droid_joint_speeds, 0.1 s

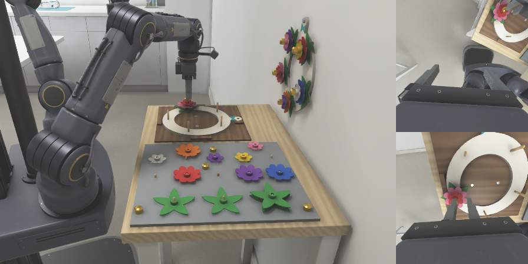R joints -41 51 0 61 -15 81 62, 482 105 77, 0 0 -100, -31 -95 0, 24. L joints -17 -11 -2 91 -20 104 10, 299 279 251, 0 0 -100, 0 -100 0, 110. Torso joints 400. Base. Camera 127 -875 473, 33 82 -47, 93 -37 1

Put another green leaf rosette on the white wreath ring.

[0.26, -0.50, -0.06, 0.62, -0.04, -0.20, -0.26, 0.79, 0.00, 0.00, 0.00, 0.00, 0.00, 0.00, 0.00, 0.00, 0.000, 0.000, 0.000, 0.00]
